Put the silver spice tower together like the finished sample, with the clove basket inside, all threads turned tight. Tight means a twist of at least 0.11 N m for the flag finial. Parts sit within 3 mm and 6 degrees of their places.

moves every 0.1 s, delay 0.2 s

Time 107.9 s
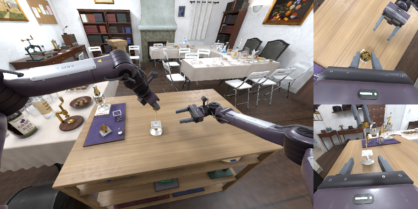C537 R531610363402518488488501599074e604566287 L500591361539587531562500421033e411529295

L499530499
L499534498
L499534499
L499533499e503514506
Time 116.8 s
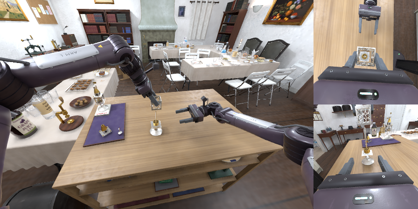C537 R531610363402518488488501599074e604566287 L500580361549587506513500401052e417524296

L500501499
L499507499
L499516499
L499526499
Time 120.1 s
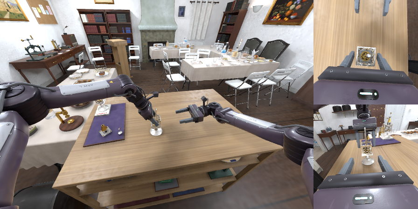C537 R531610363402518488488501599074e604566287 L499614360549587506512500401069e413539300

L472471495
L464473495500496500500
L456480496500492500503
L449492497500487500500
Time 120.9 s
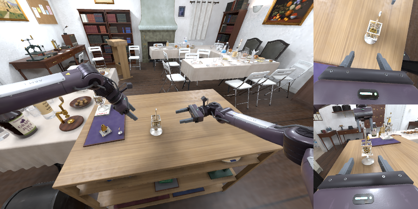C537 R531610363402518488488501599074e604566287 L464602359546587519538500408072e389538281

L442510497499481500500e479509472
L444511498500482501500
L447513498500484501500
L454518497500488500500
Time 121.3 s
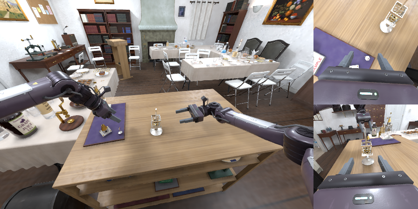C537 R531610363402518488488501599074e604566288 L438607358539587531563500422074e379543268

L463521497500493500500
L475518498500497501500
L485513499
L494507499
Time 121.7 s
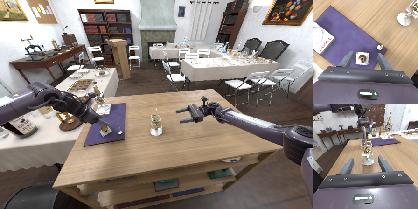C537 R531610363402518488488501599074e604566288 L422615357535587535572500430074e375548261

L499502498
hold
hold
hold
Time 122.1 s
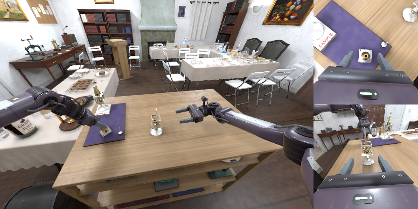C537 R531610363402518488488501599074e604566288 L420617357534587535572500430074e374549260

hold
hold
L502499499
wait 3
L501509499
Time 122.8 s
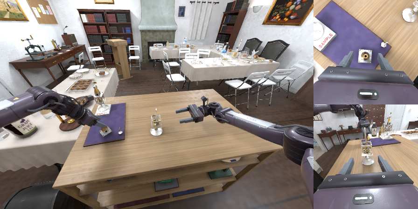C537 R531610363402518488488501599074e604566288 L420617357534587535572500430074e374549260

L501521499
L500531498
L500536498
L500530499
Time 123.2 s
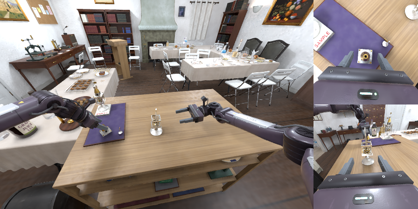C537 R531610363402518488488501599074e604566288 L420626357534587535572500430074e374551261

L500519499e503501507
L501508499
L501501499
hold
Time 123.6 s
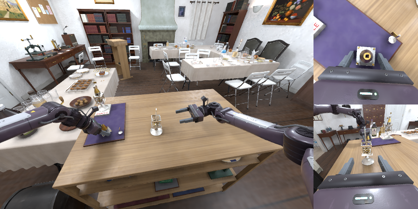C537 R531610363402518488488501599074e604566287 L420635357534587535572500430074e375552263

hold
L500499498500499500478
hold
L501499499
hold
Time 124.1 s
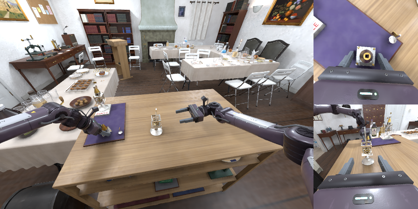C537 R531610363402518488488501599074e604566288 L420635357534587536572500431073e375552263

hold
hold
L500497499500500500492
L500489499
L501478499
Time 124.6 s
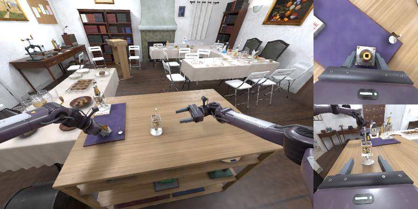C537 R531610363402518488488501599074e604566288 L420635357534587535572500431058e375552263

L502465499
L503454499501501500500
L512450499500504500500
L524453500500506500500
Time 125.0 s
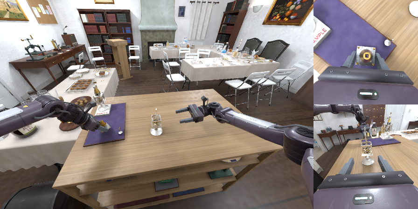C537 R531610363402518488488501599074e604566287 L421621357534587536572500431058e374550260

L540461502500509500500e512481521
L552469502500512500500e517478527
L557473502500514500500
L559476501500514500500
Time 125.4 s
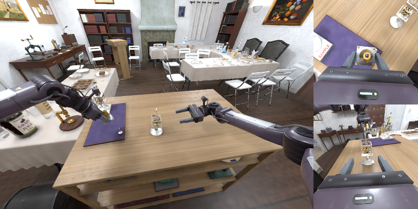C537 R531610363402518488488501599074e604566288 L436604358539587531562500422058e379542267

L559476501500514500500
L558477501500514500500
L558476501500515499500
L558476501500515499500e537481528
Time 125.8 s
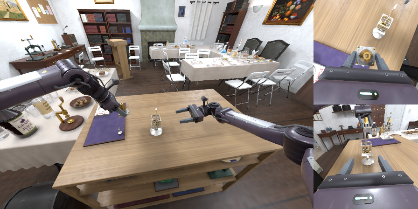C537 R531610363402518488488501599074e604566287 L462594359544587522544500410058e389535280

L558476501501514500500
L557478501501513500500
L552487501500512500500
L543496501500511499500
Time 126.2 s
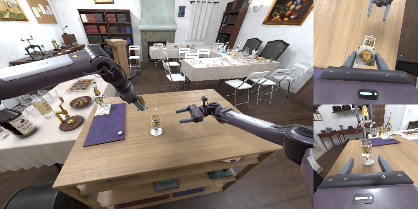C537 R531610363402518488488501599074e604566287 L487585360548587512524500403058e406527291

L526507500501506499500
L511513499501502499500
L501509498
L499502498500500500500
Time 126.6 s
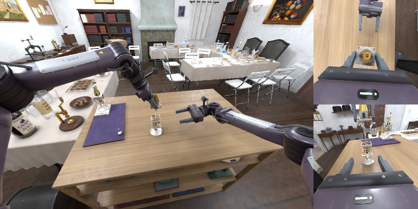C537 R531610363402518488488501599074e603566287 L500587360549587507513500401058e415527296

L499499499
hold
hold
L498502498
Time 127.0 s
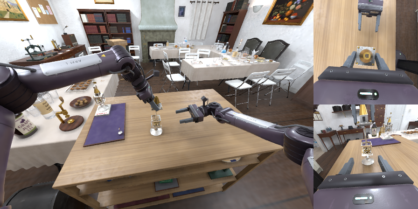C537 R531610363402518488488501599074e604566287 L501588361549587506513500401058e416527297

L497505498
L498507499500499500500
L499510499
L499518498
